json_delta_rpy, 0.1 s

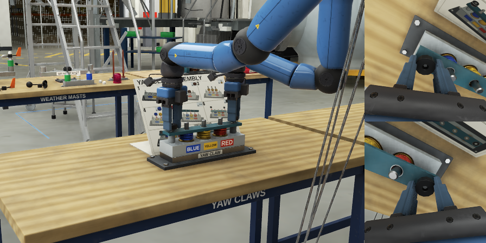R 359 -307 126, 0 0 -100, -16 -99 0, 34. L 536 -134 125, 0 0 -100, -48 -88 0, 34. Base. Camera 211 1253 463, 20 -95 -22, -98 -21 1

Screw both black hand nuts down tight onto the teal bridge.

{"right": {"rotation": {"roll": 0.0, "pitch": 0.0, "yaw": 0.2}, "grip": 0.49}, "left": {"position": {"x": -0.4, "y": -0.2, "z": 0.0}, "rotation": {"roll": 0.0, "pitch": 0.0, "yaw": -0.1}, "grip": 0.49}}
